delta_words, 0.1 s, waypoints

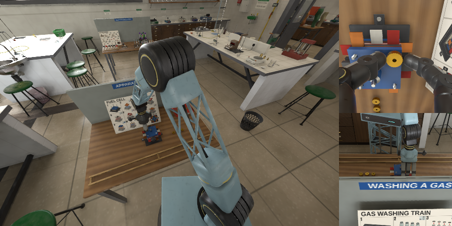R -195 750 549, 0 100 1, -30 -1 95, 26, tips 0 -27 175, 30 121 161, 0 23 178, -30 120 161. Camera 1643, 0 73 69, 100 0 0

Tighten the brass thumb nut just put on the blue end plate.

R up 1 ccw 15 close 19t500513496i500502498m500480493r500501499
